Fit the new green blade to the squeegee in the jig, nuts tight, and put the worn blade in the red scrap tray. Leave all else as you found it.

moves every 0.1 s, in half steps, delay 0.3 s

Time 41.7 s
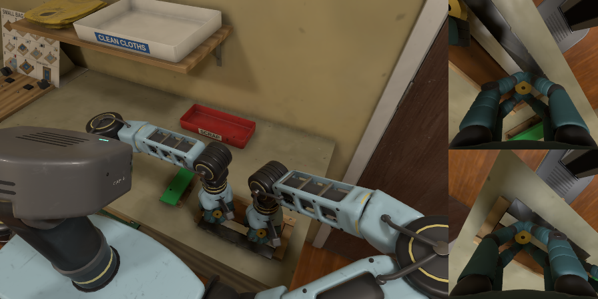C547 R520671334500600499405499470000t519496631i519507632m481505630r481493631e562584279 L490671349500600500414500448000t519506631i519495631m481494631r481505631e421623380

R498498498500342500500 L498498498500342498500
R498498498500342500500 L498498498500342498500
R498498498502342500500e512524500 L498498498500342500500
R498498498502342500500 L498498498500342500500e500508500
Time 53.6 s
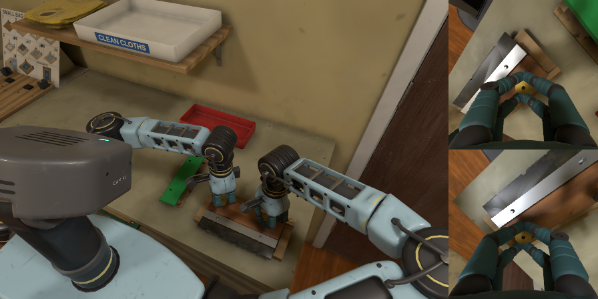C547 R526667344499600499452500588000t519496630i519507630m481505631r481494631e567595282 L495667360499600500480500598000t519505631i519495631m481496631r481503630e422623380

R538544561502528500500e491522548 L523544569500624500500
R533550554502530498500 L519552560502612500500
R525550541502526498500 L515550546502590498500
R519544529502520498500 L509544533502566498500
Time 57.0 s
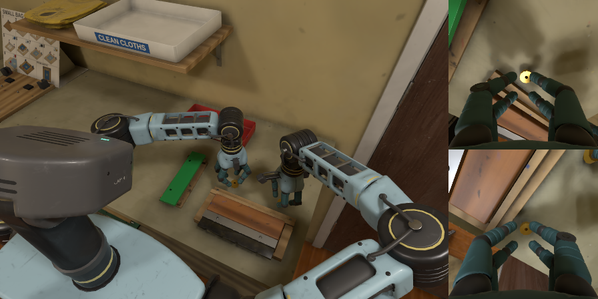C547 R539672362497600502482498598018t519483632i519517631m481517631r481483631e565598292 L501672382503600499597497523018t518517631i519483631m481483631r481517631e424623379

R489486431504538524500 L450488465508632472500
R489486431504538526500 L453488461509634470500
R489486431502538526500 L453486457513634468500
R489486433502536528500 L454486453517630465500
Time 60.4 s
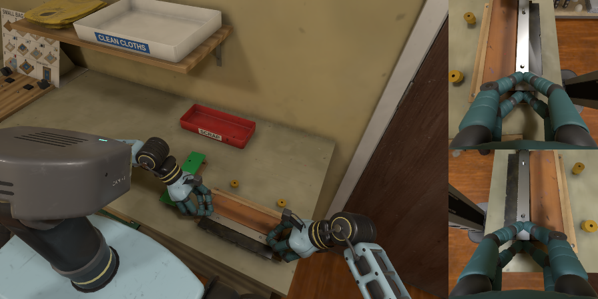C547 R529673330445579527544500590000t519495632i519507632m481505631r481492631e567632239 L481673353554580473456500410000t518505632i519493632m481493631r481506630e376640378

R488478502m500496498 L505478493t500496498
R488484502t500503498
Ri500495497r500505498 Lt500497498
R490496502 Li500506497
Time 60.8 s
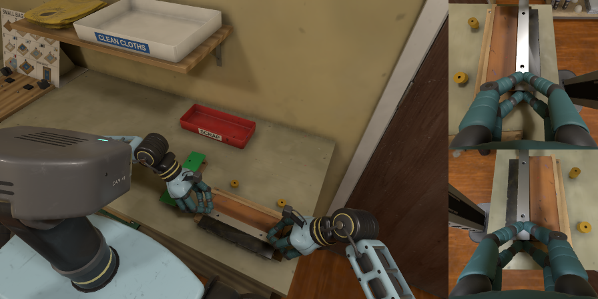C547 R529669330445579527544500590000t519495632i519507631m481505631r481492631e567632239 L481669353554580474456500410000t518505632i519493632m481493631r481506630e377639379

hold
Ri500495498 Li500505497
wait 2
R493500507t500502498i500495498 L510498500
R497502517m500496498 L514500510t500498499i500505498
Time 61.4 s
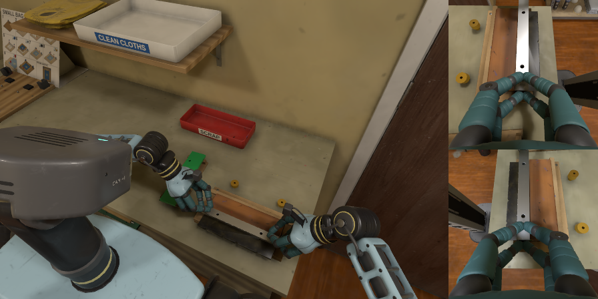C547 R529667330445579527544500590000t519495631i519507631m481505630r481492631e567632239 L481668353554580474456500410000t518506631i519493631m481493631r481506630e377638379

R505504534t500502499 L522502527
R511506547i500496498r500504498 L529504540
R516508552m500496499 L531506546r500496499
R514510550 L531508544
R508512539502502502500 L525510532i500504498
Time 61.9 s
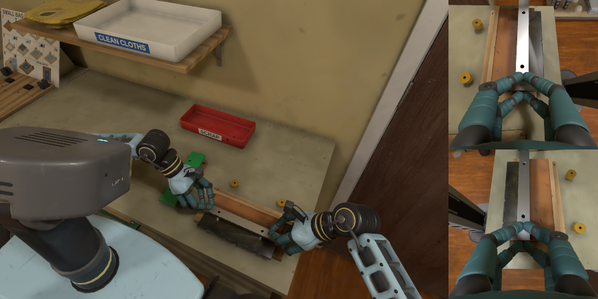C547 R531668332445579526543500590000t519494631i519507631m481505630r481493631e568629241 L482668356554580473456500410000t518506631i519493631m481493631r481506630e377638379

R502512526m500497499 L519512519m500504498
R496512515 L511512506
R493508507 L508510499
Lr500497499
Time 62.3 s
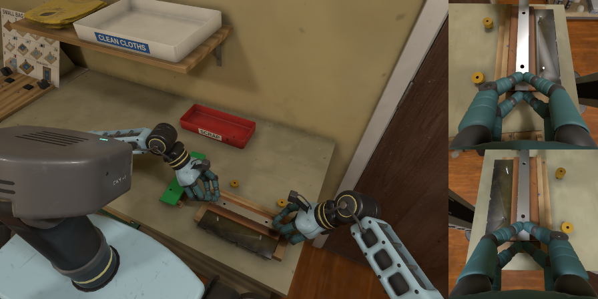C547 R534670340445579526544501590000t519494631i519507631m481505630r481492630e571621248 L486670363554580473456500410000t518506631i519493631m481493631r481506630e380639380

R490502502
hold
Rt500502499
hold
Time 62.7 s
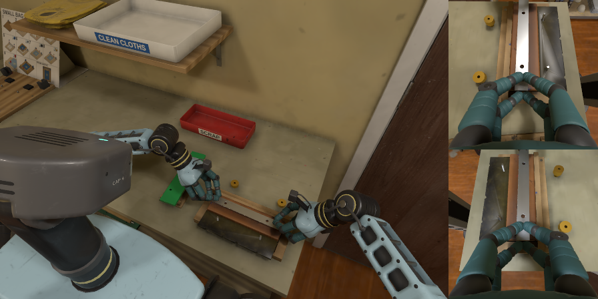C547 R535671341445579527544500590000t519494631i519507631m481505630r481492630e572619250 L486671364554580473456500410000t518506631i519493631m481493630r481506630e381640380

Rr500504499
L505500495t500498499
R494498499 L504500497
R495498497i500497498 L500500498m500504499
R502498490499500496500 L490500498500500502500
R507498479494500489500m500497499 L477500494506500509500r500498499
R508502458486500474500 L459502484514500526500
R505506441477500459500 L447506472521500541500
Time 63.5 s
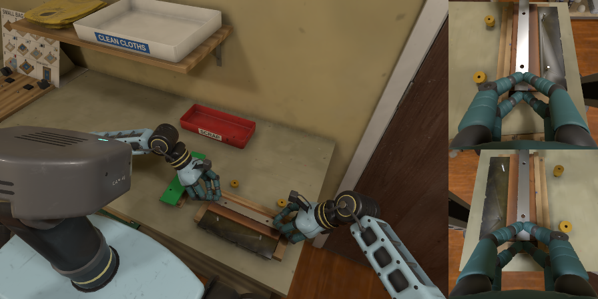C547 R535671340445579527544500590000t519494631i519507630m481505630r481492630e572619250 L486671364554579473456500410000t518506631i519493631m481493630r481506630e381640380

R501512429473500445500 L441512463527500555500
R499518427470500438500 L441518459530500560500
R497522440473500442500 L453524461529500556500t500499498
R491528455476500451500 L466528467526500549500i500503498
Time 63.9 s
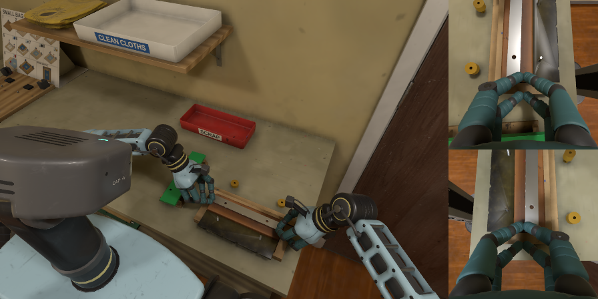C547 R536672334457588521544501590000t519494631i519507630m481506630r481492631e571622247 L480672362543588479456500410000t518506631i519493631m481493631r481507630e381637380

R485526472483500466500e510460539 L484526474519500533500t500499499
R484522486489500480500e508470539 L497520480512500522500
R483512497494500489500e507476529 L506512485i500503499
R484506501 L508506489
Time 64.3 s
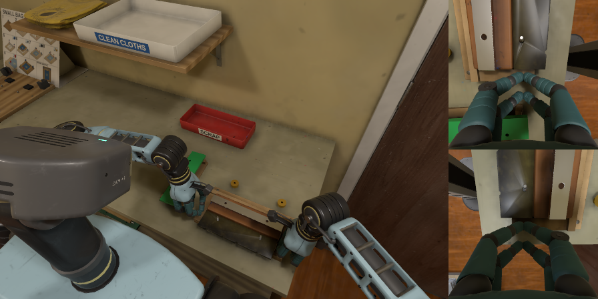C547 R536676325485599508544500590000t519494631i519507630m481506630r481492631e571620248 L473676356515599492456500410000t518507630i519493630m481493631r481507630e391632383

R486502502t500504498i500493497m500493497r500507497 L507504493
R488502504t500510495i500484492m500484492r500516492 L505502495t500492497i500512495m500512495r500488495
R490498504t500514492i500477487m500478487r500522487 L503498495t501486494i500520489m500520489r500480489
R492490501t501514493r500522487 L503492495t501484492i500523487m500522487r500478487
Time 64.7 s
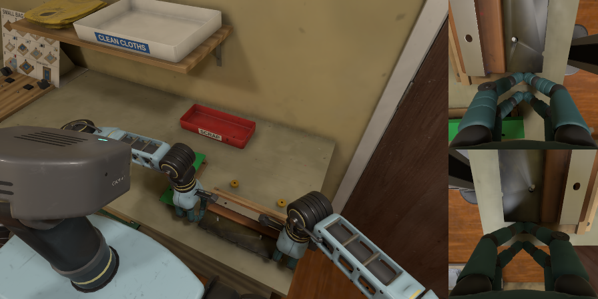C547 R534678324492600504544500590000t518495630i519507630m481506630r481492630e572616253 L474678354508600496456500410000t518507630i519493630m481493631r481507630e398631383

R492480501t501515493i500477488 L503480495
R492468501m500479487 L503468495i500523487
R492460501 L503460495
R492458501i500477487 L503458495t501485492i500524487
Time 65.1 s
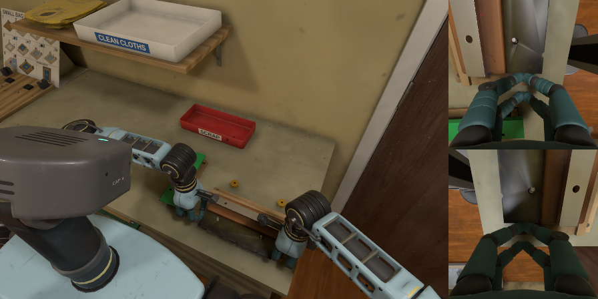C547 R534678324492600504544500590000t518496629i519506629m481504630r481494630e573615254 L474678354508600496456500410000t518505630i519494630m481495630r481505630e399631383

R492464501m500478487 L503466495
R492474501t500516492i500476486r500523487 L503474495
R492484501 L506482497t500484492
Li500524486
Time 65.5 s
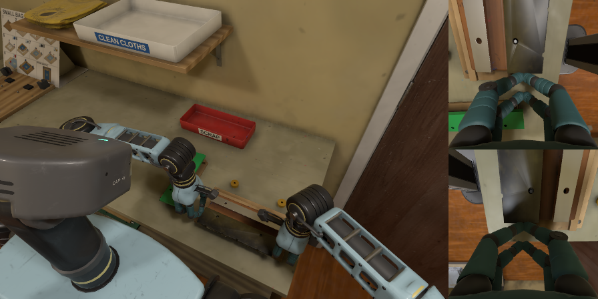C547 R534672324493600504544500590000t518496630i519506630m481504630r481494630e572614254 L474672354507600496456500410000t518505630i519495630m481495630r481505630e399629384

L503494495
R492496501i500476487
Lt501484492
hold
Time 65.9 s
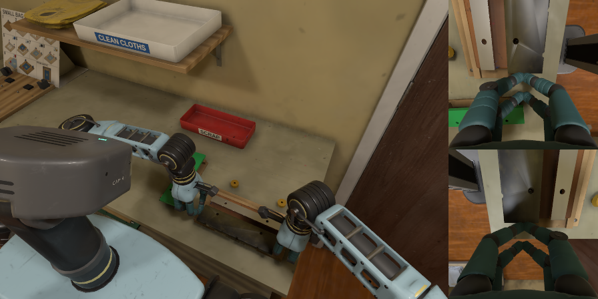C547 R534670324493600504544500590000t518496630i519506630m481504630r481494630e572613254 L474670354507600496456500410000t518505630i519495631m481495630r481505630e400628384

Ri500476486
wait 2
R494494503 L506496497
R499492504502500500500 L510492498502500498500
R507488509506500499500 L519488503505500495500
R518486513512500496500 L530486509511502492500
R530486522521498493500 L541486516519502489500
R541486530528498487500 L552488524526502484500
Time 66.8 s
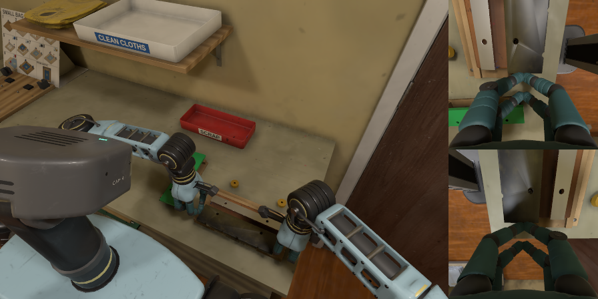C547 R534670324493600504545500590000t518496630i519506631m481504630r481494630e572613254 L474670354507600496456500410000t518505630i519494631m481495630r481505630e400627384

R550488535534500485500 L561490529531500481500
R555490540536500482500 L566490532533500481500
R557492540538500482500 L568490534535502478500
R557494542538498482500 L568492536537502478500
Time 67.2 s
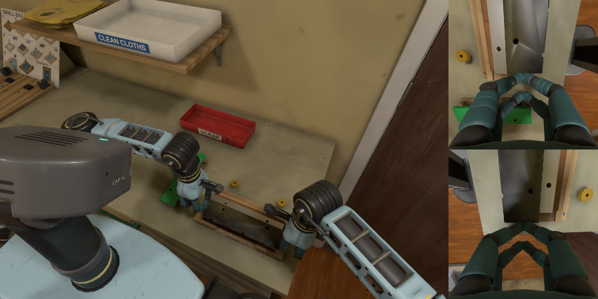C547 R539668327496599512544491589000t518496630i519506631m481504630r481494630e572616251 L479668357511599505456509411000t518505630i519494631m481495630r481505630e403625384

R557494542540498482500 L568492536539502478500
R557494542539498480500 L568494534537502478500
R553494538536498482500 L564494532535502478500
R546494533532498483500 L557494528531502481500
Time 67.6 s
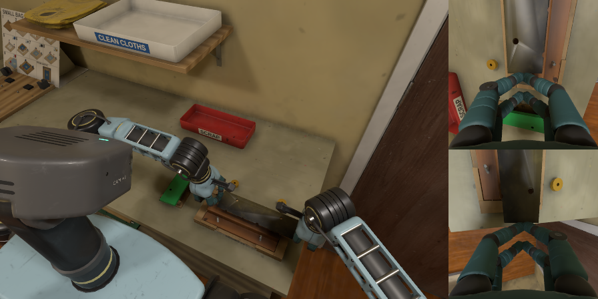C547 R549667334505595530543470585000t518496630i519506631m481504630r481494630e570624245 L489667364520595523458530414000t518505630i519494631m481495630r481505630e409623383

R534496525526500488500 L546494521526502484500
R521496519519500491500 L532494513519502489500
R510496511 L521496505
R501496506508498497500
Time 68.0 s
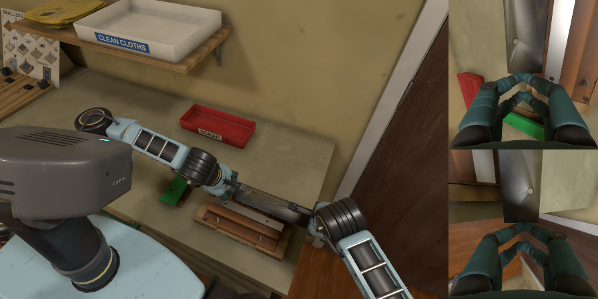C547 R559666340514587548539451578000t518496630i519506631m481504630r481494630e568631240 L498666370529587541462549422000t518505630i519494631m481495630r481505630e414621382

hold
hold
hold
hold
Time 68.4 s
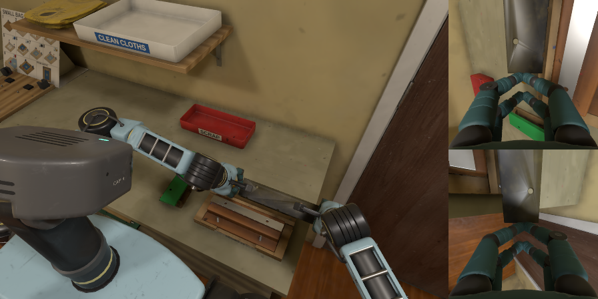C547 R563666342518582554537443574000t518496630i519506631m481504630r481494630e566633238 L502666372532582547463557426000t518505630i519494631m481495630r481505630e417620381

hold
Re501510504
Re497530509
Re494548513
Re489566520
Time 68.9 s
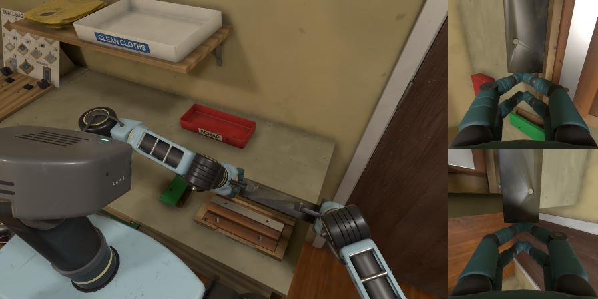C547 R563666342518582555536443573000t518496630i519506631m481504630r481494630e566634238 L502666372532582548464557427000t518505630i519494631m481495630r481505630e417620381

Re484578525
Re482578529
R490500504
hold
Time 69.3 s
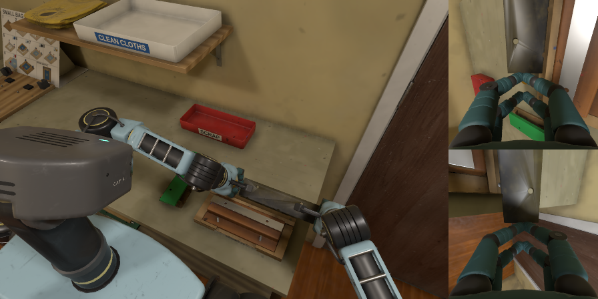C547 R563666342518581555537442573000t518496630i519506631m481504630r481494630e565640239 L503666372532582548464557427000t518505630i519494631m481495630r481505630e417620381

hold
hold
hold
R487498510e506494513 L499498504
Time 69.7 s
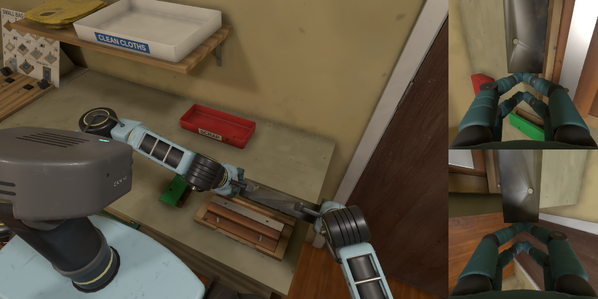C547 R563666343518581555537442573000t518496630i519506631m481504630r481494630e563650242 L503666372532582548464557427000t518505630i519494631m481495630r481505630e417620381

R481496523 L495498517
R472496543 L486498537500502498500
R465498562e545440552 L478498556
R459500577502500500500e537472581 L471498573502502498500
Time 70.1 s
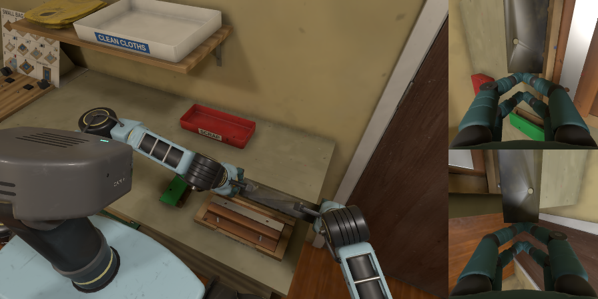C547 R563666343518582555537443573000t518496630i519506631m481504630r481494630e563650243 L502666373532582548463557427000t518505630i519494631m481495630r481505630e417620381

R455500588e517524611 L467498584
R447498601504500499500e497564634 L459498598504502497500
R439496617e481576653 L453498613
R433496628506496499500e467564663 L447498626504502497500
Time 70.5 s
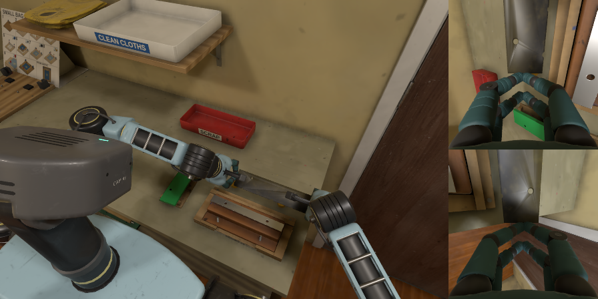C547 R559666352518581555537442573000t518496630i519506631m481504630r481494630e568643250 L498666382533582548464558427000t518505630i519494631m481495630r481505630e410620383

R428494635 L444498630503502495500
R426494637506496497500 L442498633
R426494637 L442496633504502497500
R428496637506498497500 L442496633504502497500
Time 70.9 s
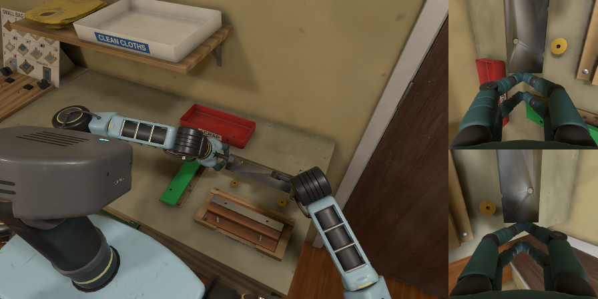C547 R551666369519581556538441572000t518496630i519506631m481504630r481494630e567653271 L491666400533581549464559428000t518505630i519494631m481495630r481505630e399621384

R428496637e433496630 L442498633504502497500
R428496637506498497500e432482622 L444498632504502497500
R426496635e437462615 L444498632506502497500
R428496635506498497500e436448609 L444496632
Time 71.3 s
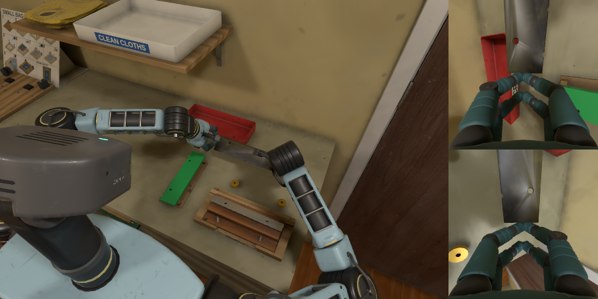C547 R542666390520580557537440571000t518496630i519506631m481504630r481494630e559656294 L482666421534580550464560429000t518505630i519494631m481495630r481505630e388621384

R428494635e433434604 L446496630506502497500
R430494633506498499500e424428599 L446496630
R431494630506498497500e414420595 L447496626505502495500
R438494621e406422582 L454496617
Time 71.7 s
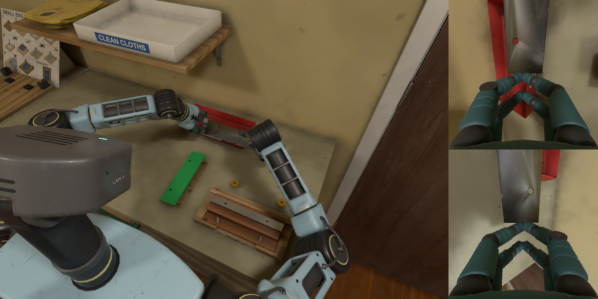C547 R532667411521579558537439570000t518496630i519506631m481504630r481494630e549652312 L472666442535579551464561430000t518505630i519494631m481495630r481505630e383622383

R444492606506498497500 L459496602
R453490584506496499500 L470496580
R463492559e423452540 L478496556
R473492537506498499500e447464524 L489496532504502499500
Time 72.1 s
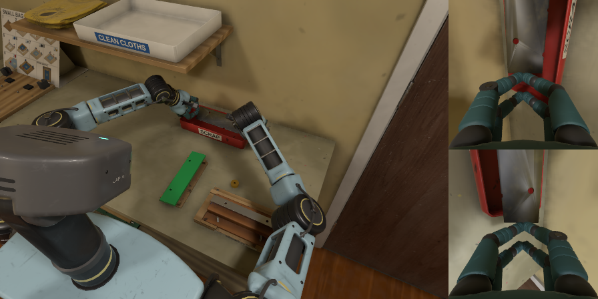C547 R523667431522578558537438569000t518496630i519506631m481504630r481494630e537641326 L464666462537578551464563431000t518505630i519494631m481495630r481505630e385623383

hold
R487492508 L503496504
hold
hold
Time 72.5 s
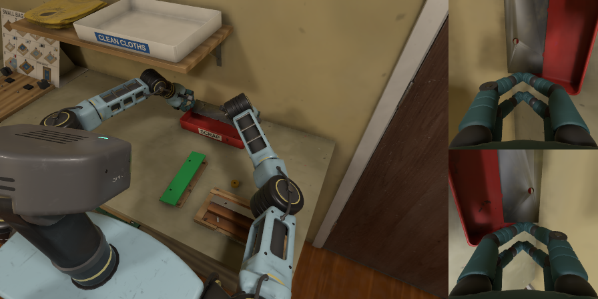C547 R519667441522577560536436568000t518496630i519506631m481504630r481494630e525633333 L459666472537577552464564431000t518505630i519494631m481495630r481505630e389624384

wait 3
R496496503 L509498494
R499500504500496500500 L514500498500500498500
R501508508 L516510499
R503518506 L516520499
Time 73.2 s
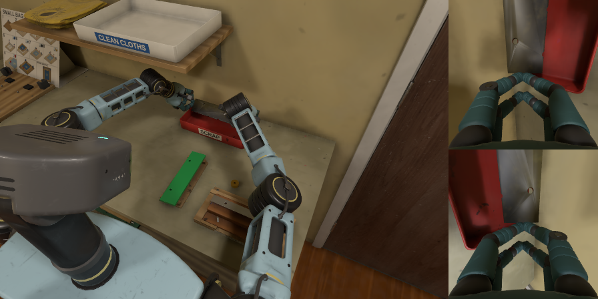C547 R518666442523576560536436568000t518496630i519506631m481504630r481494630e524632334 L459666473537577553464564432000t518505630i519494631m481495630r481505630e390624384

R499528504502496502500 L514530498
R496536501 L512538496502500500500
R492540499 L509540494
R492540499 L507542495
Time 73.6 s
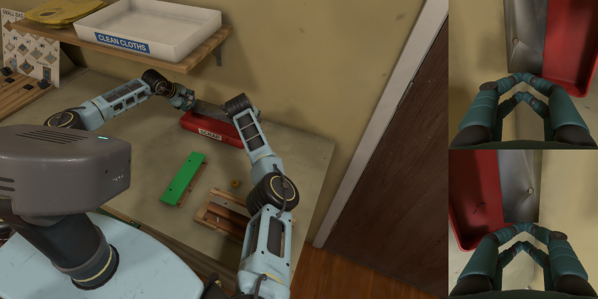C547 R520668443522577560536436568000t518496630i519506631m481504630r481494630e522631334 L460668473537577552465564432000t518505630i519494631m481495630r481505630e392625384

R492536499 L505538493
R491528497 L505532493
R491520497 L505524493
R493516497 L503518495
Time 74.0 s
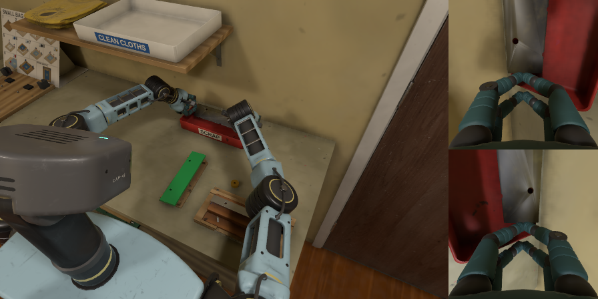C547 R520675443522576561536436568000t518496630i519506631m481504630r481494630e522634334 L461674474537577553465564432000t518505630i519494631m481495630r481505630e393627384

R495512497 L503512495
R497508494500498500500 L501508496
R499496494 L500496498
R501482494 L498482498
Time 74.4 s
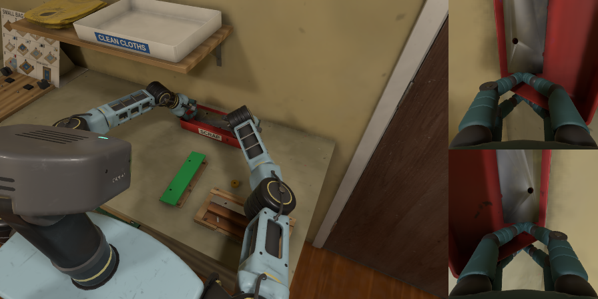C547 R520679443522576561536436568000t518496630i519506631m481504630r481494630e521636334 L460679474537576553465564432000t518504630i519494631m481495630r481505630e393629384

R499460494 L498462498
R499444494t501513494i500479489m500481490r500519490 L497446496t500486494i500521489m500518490r500482490
R501436496t501512494i500481490m500483491r500517491 L497436496t500488494i500519490m500516491r500484491
R501436496t501513493i500479489m500481490r500519490 L497436496t500486493i500522488m500519490r500482490
